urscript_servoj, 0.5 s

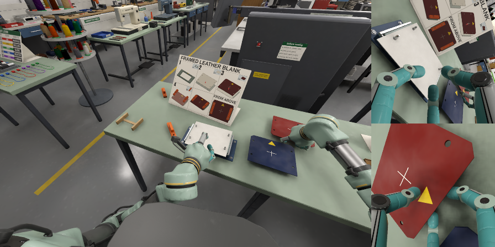R joints 48 42 -41 81 62 -88 -114, 659 -406 876, 53 -16 -83, -80 24 -55, 46, tips 0 -31 147, 27 16 147, -27 16 147. L joints 17 6 -47 136 10 -104 -116, 476 10 978, 91 -19 -37, 36 -8 93, 30, tips 0 23 147, 20 -11 147, -20 -11 147. Torso joints 391. Base. Camera 106 13 1430, 71 14 -69, 19 -98 0
servoj([0.8351, 0.7373, -0.7182, 1.4124, 1.0745, -1.5414, -1.9829]) # right
rq_move(173) # right
set_thumb([0.000, -0.031, 0.147]) # right
set_index([0.027, 0.016, 0.147]) # right
set_middle([-0.027, 0.016, 0.147]) # right
servoj([0.2957, 0.1108, -0.8282, 2.3718, 0.1754, -1.8171, -2.0247]) # left
rq_move(202) # left
set_thumb([0.000, 0.023, 0.147]) # left
set_index([0.020, -0.011, 0.147]) # left
set_middle([-0.020, -0.011, 0.147]) # left
set_torso([0.391])
set_base([0.000, 0.000, 0.0000])

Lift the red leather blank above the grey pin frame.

servoj([0.8450, 0.7271, -0.7204, 1.3823, 1.0671, -1.5237, -2.0035]) # right
set_index([0.027, 0.015, 0.147]) # right
set_middle([-0.027, 0.015, 0.147]) # right
set_index([0.019, -0.011, 0.147]) # left
set_middle([-0.019, -0.011, 0.147]) # left
set_base([0.000, 0.000, -0.0003])
